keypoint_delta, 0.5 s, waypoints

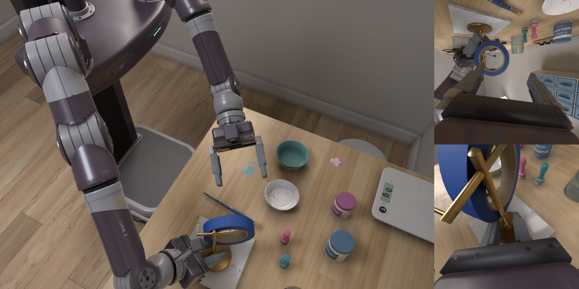R -7 809 271, 65 62 44, 57 -1 -82, 30. L 53 701 406, 15 30 -94, 97 -24 8, 94. Camera 1610, 0 82 58, 100 0 0

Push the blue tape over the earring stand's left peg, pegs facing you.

R469472480 L500499500499501499499501499
